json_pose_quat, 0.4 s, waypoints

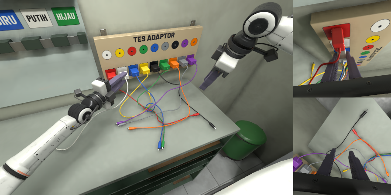R 448 -419 187, 33 -2 -94, -52 83 -20, 40. L 659 -122 160, 64 -77 0, 0 0 100, 23. Base. Head -22 43. Camera 145 -30 501, 68 -27 -68, -38 -93 0
{"right": {"position": [0.448, -0.419, 0.187], "rotation": [0.159, -0.285, 0.943, -0.060], "gripper": 0.040}, "left": {"position": [0.659, -0.122, 0.160], "rotation": [0.665, 0.665, 0.241, 0.240], "gripper": 0.023}, "base": [0.000, 0.000, 0.000], "head": [-0.385, 0.752]}

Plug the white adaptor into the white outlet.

{"right": {"position": [0.449, -0.419, 0.186], "rotation": [0.158, -0.286, 0.943, -0.061]}, "left": {"position": [0.666, -0.122, 0.160], "rotation": [0.663, 0.666, 0.241, 0.242], "gripper": 0.000}, "head": [-0.384, 0.752]}
